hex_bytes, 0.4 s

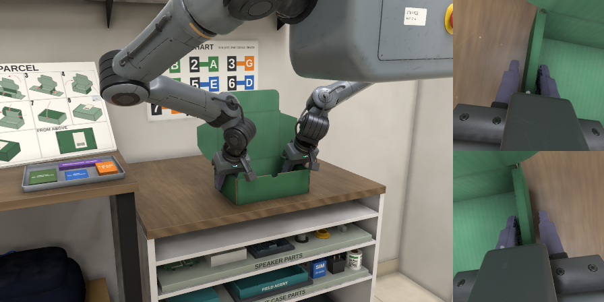R 202 380 1172, -22 84 50, 91 0 40, 30. L -12 379 1075, -21 84 50, 92 0 39, 27. Base. Camera 414, 0 25 97, 100 1 0

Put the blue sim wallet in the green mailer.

8377FE7717F980080CAE8800800800800800800AE0800800800
